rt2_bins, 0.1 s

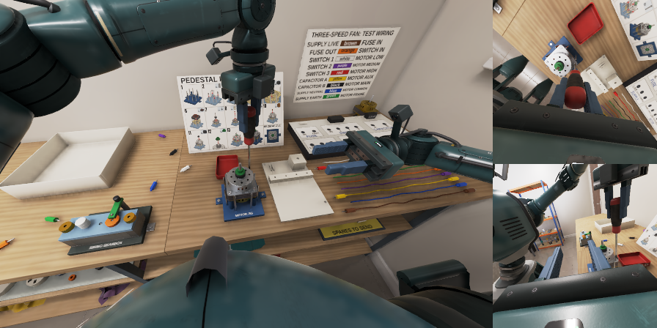R 326 -215 241, 0 100 0, 100 0 0, 48. L 455 -78 259, 0 0 -100, 59 -81 0, 29. Base. Head -10 45. Camera 110 -13 472, 70 -12 -71, -17 -99 0

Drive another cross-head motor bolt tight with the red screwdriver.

0 128 128 128 128 128 128 143 128 128 128 127 130 171 255 128 128 128 128 128
